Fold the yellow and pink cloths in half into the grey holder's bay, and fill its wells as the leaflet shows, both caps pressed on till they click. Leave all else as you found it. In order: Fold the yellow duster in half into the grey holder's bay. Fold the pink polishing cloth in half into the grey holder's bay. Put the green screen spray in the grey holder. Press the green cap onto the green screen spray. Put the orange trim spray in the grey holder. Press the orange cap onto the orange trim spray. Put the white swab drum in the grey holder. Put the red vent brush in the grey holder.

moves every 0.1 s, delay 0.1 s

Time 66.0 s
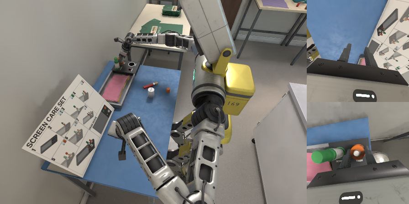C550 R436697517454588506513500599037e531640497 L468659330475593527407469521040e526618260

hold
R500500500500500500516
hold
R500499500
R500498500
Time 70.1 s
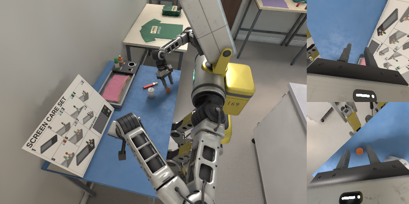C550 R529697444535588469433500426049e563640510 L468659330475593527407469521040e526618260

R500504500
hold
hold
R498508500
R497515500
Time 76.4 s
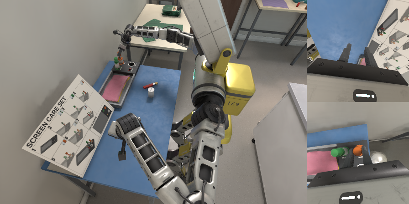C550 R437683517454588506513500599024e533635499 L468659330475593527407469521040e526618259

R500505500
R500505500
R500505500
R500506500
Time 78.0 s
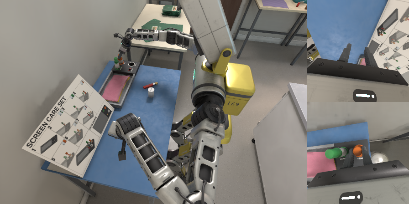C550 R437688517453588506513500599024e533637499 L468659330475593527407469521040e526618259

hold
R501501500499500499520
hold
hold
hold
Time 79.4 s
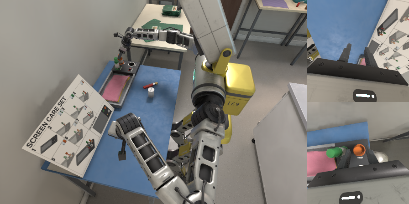C550 R437684517453588506512500599044e534634500 L468659330475593527407469521040e526618260

R517470475500487500500
R527481463500480500500
R534494452500476500503
R537501448500474500500
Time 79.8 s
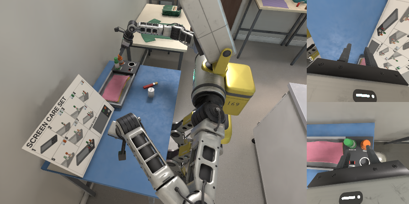C550 R446673504453588495490500599052e545632506 L468659330475593527407469521040e526618260

R538501447499473500503
R538501447499472499500
R538501447500472499503
R538501447500472499500
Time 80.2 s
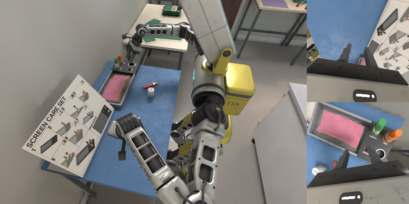C550 R463673481459588478451499587058e556632510 L468659330475593527407469521040e526618259

R539500447499473500504
R540501448499473500500
R539501448499473499503
R539500448499473499500
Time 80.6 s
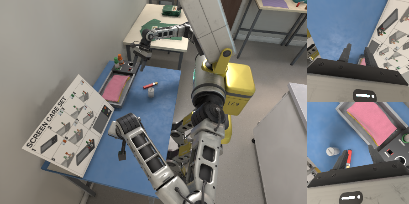C550 R480673458471588463421499561065e560632511 L468659330475593527407469521040e526618260

R539502449499473499500e493503498
R534510456500476499500e490506497
R527519465500481500500e491509496
R516528480499489500500
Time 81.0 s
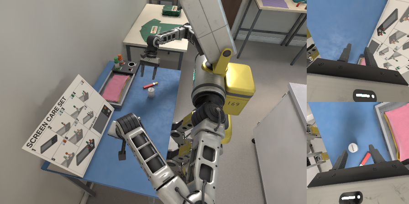C550 R495676438487589455404500527065e556635509 L468659330475593527407469521040e526618259

R506531493499496500505
R501527499
R500520500
R500511500
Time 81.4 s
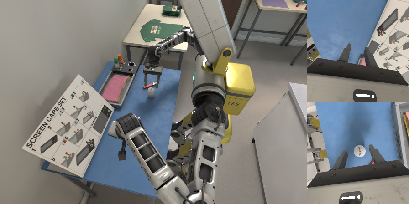C550 R498688434490588454402500521065e557639509 L468659330475593527407469521040e526618259

R500504500500500500505
R500501500500500500505
R500500500500500500497
hold
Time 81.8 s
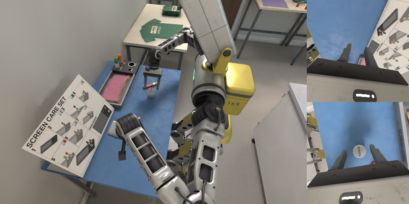C550 R498690434490588454402500521070e557639508 L468659330475593527407469521040e526618259

hold
hold
hold
hold
R499509500
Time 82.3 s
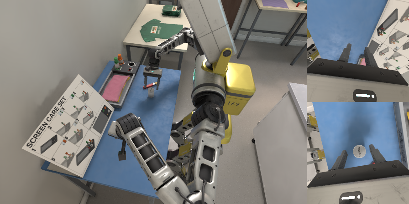C550 R498690434490588454402500521068e557639508 L468659330475593527407469521040e526618259

R498518500
R499520499
R500518500
R500512500
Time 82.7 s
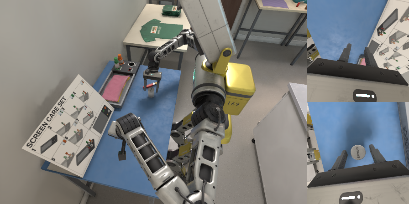C550 R498698434490588454402500521068e557642507 L468659330475593527407469521040e526618259

hold
hold
hold
R500500500500500500460
R500500500500500500460
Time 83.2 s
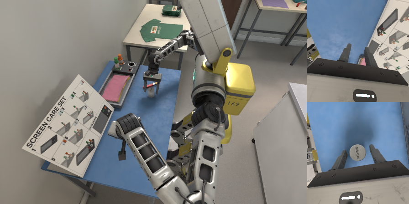C550 R498699434490588454402500521066e557643507 L468659330475593527407469521040e526618259

R500500500500500500460
R500500500500500500490
R500500500500500500490
R500500500500500500490
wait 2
R500493500
R500480500
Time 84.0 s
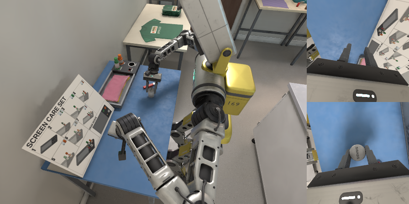C550 R498699434490588454402500521042e557642507 L468659330475593527407469521040e526618259

R496470507500504500500
R490466518500509499500
R483473531500516499500
R477488543500523500500
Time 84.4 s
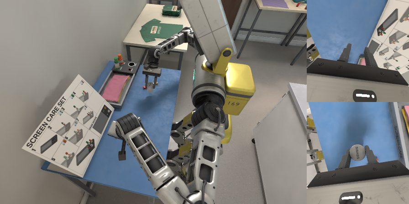C550 R495686440486588455405500531042e559636510 L468659330475593527407469521040e526618259

R473498550500526500500
R472500552500527500500
R472500552501527500500
R473500552501527501500
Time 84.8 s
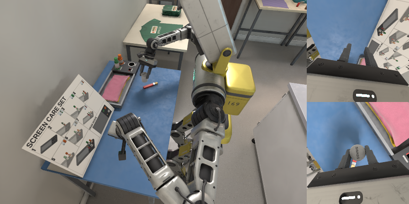C550 R483685461470588464424501565042e565633511 L468659330475593527407469521040e526618259

R473500553501527501500
R473501553500528500500
R473500552500528500500e491499499
R474500553501527500500e489498499
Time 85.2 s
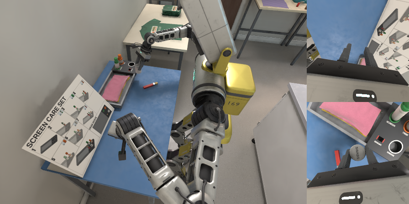C550 R471685485458588479458501591042e564633511 L468659330475593527407469521040e526618259

R474500553501527500500e484503497
R474502552501527500500e482504496
R480507542501521500500e483506495
R489513523501512501500e490508496
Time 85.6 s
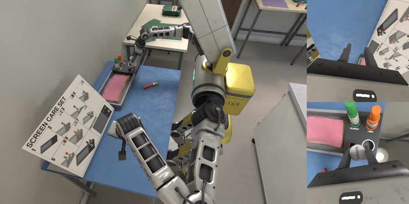C550 R460686508454589498497500600042e556634510 L468659330475593527407469521040e526618259

R496514508e496505498
R499508501500501500500
R500503500
hold
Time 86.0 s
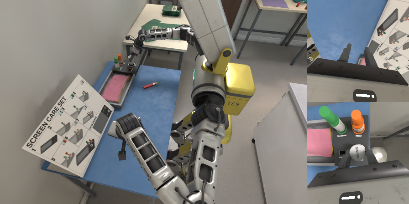C550 R458690512453588502504500600042e555636509 L468659330475593527407469521040e526618259

hold
hold
R499501499
R499503498
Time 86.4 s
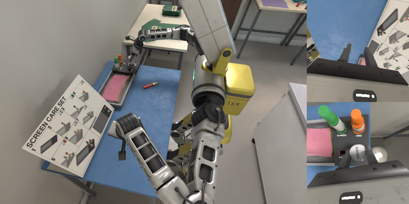C550 R458690512453588502504500600042e555636509 L468659330475593527407469521040e526618259

R500505499
R500505500
R500505500
R500505500
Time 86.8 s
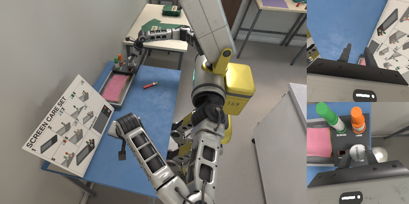C550 R458693512453588502504500600042e555637509 L468659330475593527407469521040e526618259

R500506500
R500506500
R500505500
R500505500
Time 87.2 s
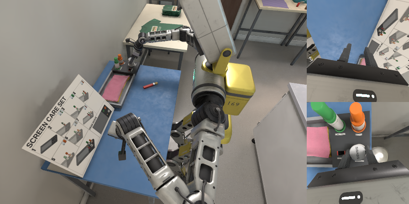C550 R458695512453588502504500600042e555638509 L468659330475593527407469521040e526618259

R500505500
R500505500
R500505500
R500506500
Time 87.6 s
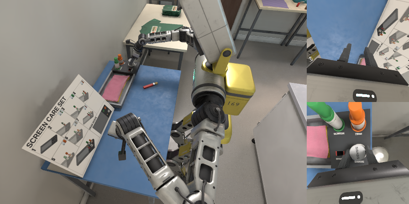C550 R458697512453588502504500600042e555638508 L468659330475593527407469521040e526618259

R500505500
hold
hold
R501500500500500500516
hold
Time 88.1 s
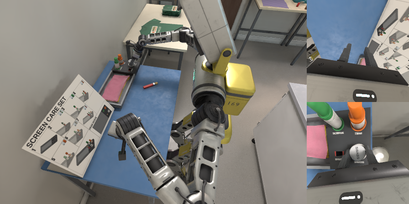C550 R458698512453588502504500600042e555639508 L468659330475593527407469521040e526618259

R500499500
R499498500
R499498500
R500498500
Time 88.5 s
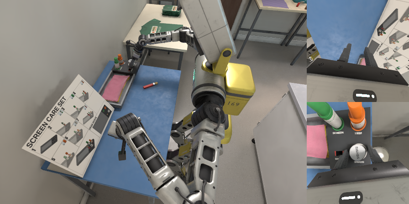C550 R458698512453588502504500600058e555639508 L468659330475593527407469521040e526618259

hold
hold
hold
R500486500
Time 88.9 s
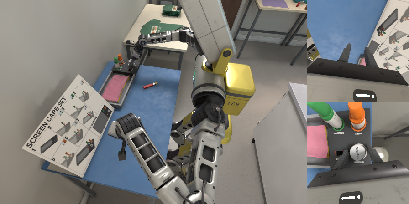C550 R458698512453588502504500600058e555638508 L468659330475593527407469521040e526618259

R501473499499502500503
R507471491493511499500
R513478483487520499492
R517487478482527499500
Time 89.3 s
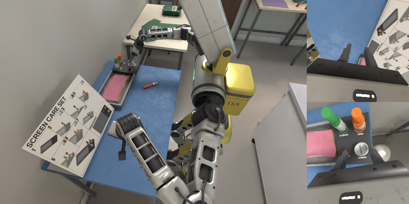C550 R461686508454589500520510597052e558635510 L468659330475593527407469521040e526618259

R519496475479531498500
R520500474479532498500
R519500474479532499495
R520501474478532499500
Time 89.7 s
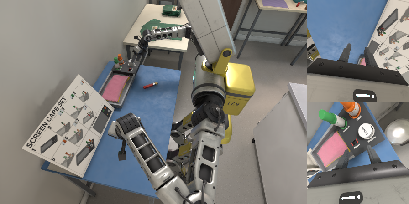C550 R469685496454589494562537570048e566633512 L468659330475593527407469521040e526618260

R520501474478532498500
R519500475479532497500
R519499475479532497500
R520500474478532496500
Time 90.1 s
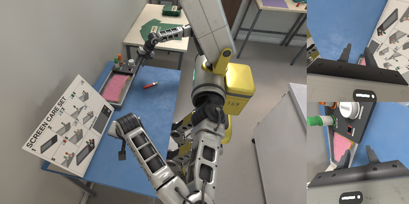C550 R478685485453587489585549518048e573631512 L468659330475593527407469521040e526618259

R520501474478532494503
R519500474478532493500
R519500474478531493496
R520500474478531494500
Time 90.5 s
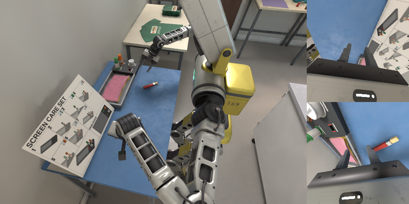C550 R487685473454587483584537461045e578628513 L468659330475593527407469521040e526618260

R519500476480530494500
R513500484486520495500
R506500492493509497500
R502500496496504499500
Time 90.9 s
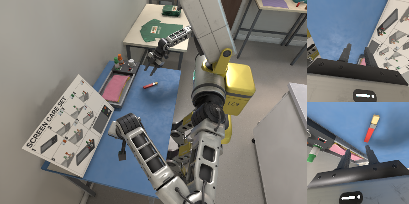C550 R493685466453586479569520430045e580626513 L468659330475593527407469521040e526618259

R501500495497503499500
R502500495497504499500e502507499
R502500496497504499500e505515498
R502500494498503499500e504524496
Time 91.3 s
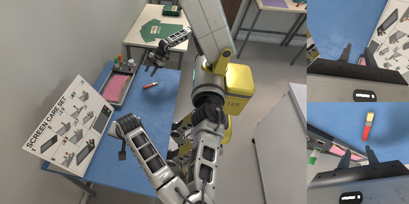C550 R493685464453585477565516426045e581629512 L468659330475593527407469521040e526618260

R502500494498503499500e505533493
R503501499497505499500e510535491
R503500501497506500500e510532489
R503499498497505500500e506534486
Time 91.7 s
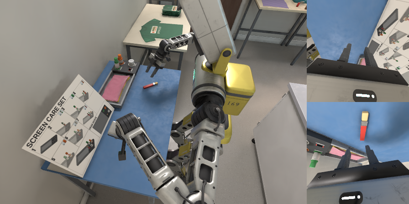C550 R495685463452585477560512421045e585643509 L468659330475593527407469521040e526618259

R503500497497504499500e505534485
R503500497497504499500e503530485
R502500497498504499500e501528485
R503504496497505499500e502530481
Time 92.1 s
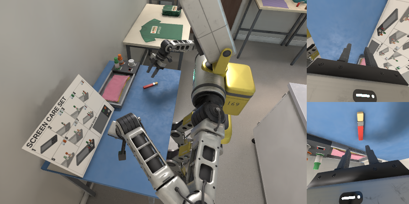C550 R496685461452584476555508417045e586657502 L468659330475593527407469521040e526618259

R505517494495508498500e508536473
R506528493494510498500e513537467
R504527495496506499500e511530469
R501521498e507521476
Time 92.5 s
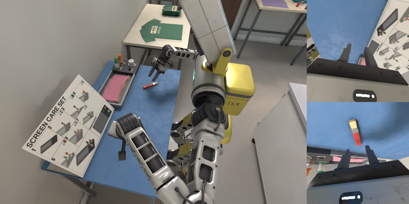C550 R498694459451584475545500411045e591672489 L468659330475593527407469521040e526618259

R500512500e502513484
Re500508490
hold
hold
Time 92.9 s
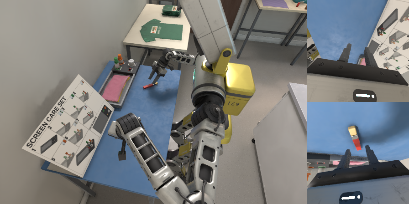C550 R498698459451584475545500411045e592676484 L468659330475593527407469521040e526618260

hold
R500505500500501500500e501503495
R499510500e502508489
R499514500e502511484
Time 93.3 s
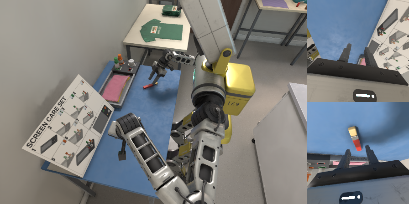C550 R498700459451584476545500411045e592678482 L468659330475593527407469521040e526618260

R500516500e503508486
R500514500
R500511500
R500506501
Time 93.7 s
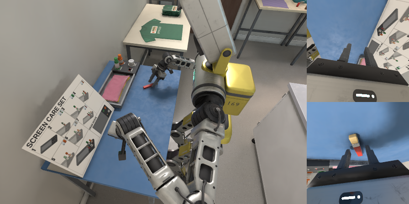C550 R498706459451584476545500411045e594680477 L468659330475593527407469521040e526618260

R500502500
hold
R500500500
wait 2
R500500500500500500460
R500500500500500500460
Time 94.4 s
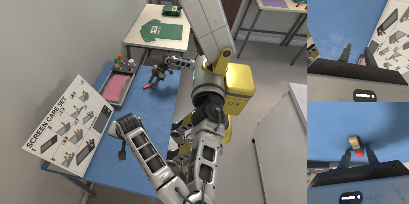C550 R498706459451584476545500411045e594680477 L468659330475593527407469521040e526618259

R500500500500500500460
R500500500500500499481
R500500500
R500500500500500500500
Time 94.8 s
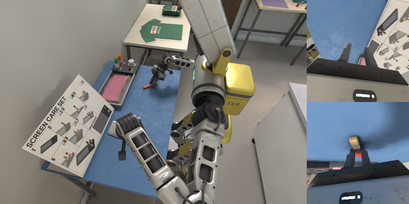C550 R498706459452584476545500411019e593680478 L468659330475593527407469521040e526618259

hold
hold
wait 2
R500493500
R500480500e492504497
